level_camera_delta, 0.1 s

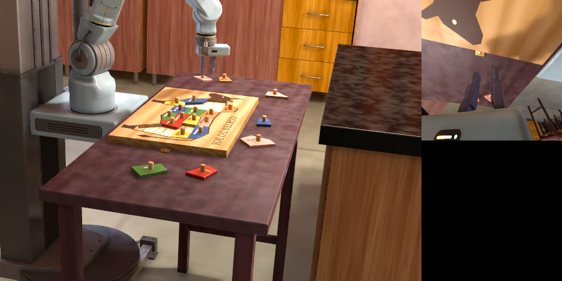R 4 487 1975, 0 100 0, -98 0 -22, 20. Base. Camera 575, 2 35 94, 100 -5 0

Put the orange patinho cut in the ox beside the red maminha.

R518499561500510500500
